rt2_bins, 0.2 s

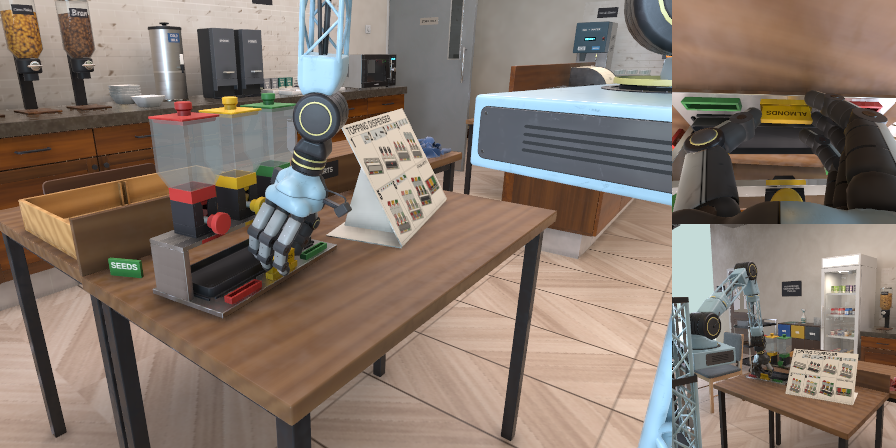R 575 256 54, 27 15 -95, -38 92 4, 65, tips 0 -42 176, 30 35 177, 0 47 178, -30 34 177. Base. Camera -181 686 409, 76 -56 -33, -59 -80 -1

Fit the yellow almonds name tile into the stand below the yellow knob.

0 129 129 126 125 128 128 171 128 128 128 128 128 128 128 128 128 128 128 128 128 128 128
